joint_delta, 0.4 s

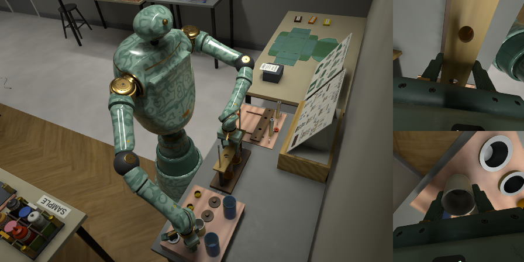R joints 71 50 -105 54 -99 64 -81, 483 -481 101, 0 0 -100, -92 40 0, 53. L joints 81 8 -108 87 100 -84 24, 409 -7 175, 1 1 -100, -99 -10 -1, 58. Torso joints 398. Base. Camera 866 -772 1234, -46 53 -72, 82 56 -11

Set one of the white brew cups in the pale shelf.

R513511496519492509507495 L499502501499506499495517 B500500500
